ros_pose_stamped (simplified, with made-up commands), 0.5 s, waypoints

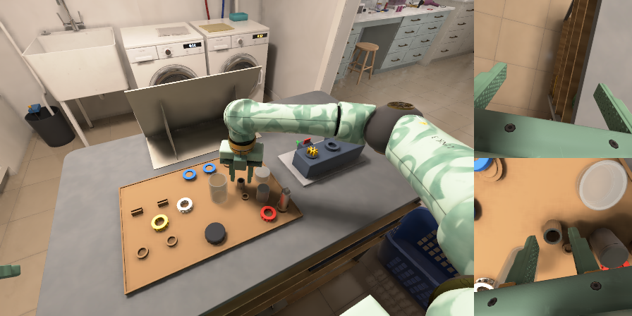R 524 -218 53, 0 0 -100, -53 -85 0, 38. L 475 363 80, 42 0 -91, 0 -100 0, 110. Base. Head -25 44. Camera 161 -35 526, 65 -30 -70, -42 -91 0
right_pose: {position: {x: 0.5244, y: -0.2179, z: 0.0530}, orientation: {x: -0.962, y: 0.274, z: 0.002, w: 0.001}}
right_gripper: {position: 0.0381}
left_pose: {position: {x: 0.4755, y: 0.3630, z: 0.0799}, orientation: {x: -0.976, y: 0.000, z: -0.217, w: 0.000}}
left_gripper: {position: 0.1100}
base: {forward: 0.0000, left: 0.0000, turn_left: 0.000}
head: {pan: -0.437, tilt: 0.769}

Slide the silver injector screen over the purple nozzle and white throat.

right_pose: {position: {x: 0.5259, y: -0.2194, z: 0.0321}, orientation: {x: -0.963, y: 0.271, z: 0.002, w: 0.003}}
right_gripper: {position: 0.0150}
left_pose: {position: {x: 0.4755, y: 0.3634, z: 0.0794}, orientation: {x: -0.976, y: 0.001, z: -0.218, w: -0.001}}
base: {forward: 0.0000, left: 0.0001, turn_left: 0.000}
